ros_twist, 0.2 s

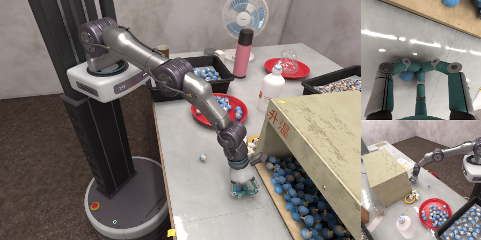R 628 -4 4, 36 0 -93, 46 -87 18, 5, tips 0 -9 111, 8 5 110, -7 4 111. Camera 685 -454 646, -44 63 -64, 83 56 -1

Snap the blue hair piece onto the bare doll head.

twist: {linear: {x: -0.063, y: 0.002, z: 0.002}, angular: {x: 0.00, y: 0.00, z: 0.00}}
gripper: {position: 0.005}
thumb: {thumb_x: 0.000, thumb_y: 0.000, thumb_z: 0.000}
index: {index_x: 0.000, index_y: 0.000, index_z: 0.000}
middle: {middle_x: 0.000, middle_y: 0.000, middle_z: 0.000}
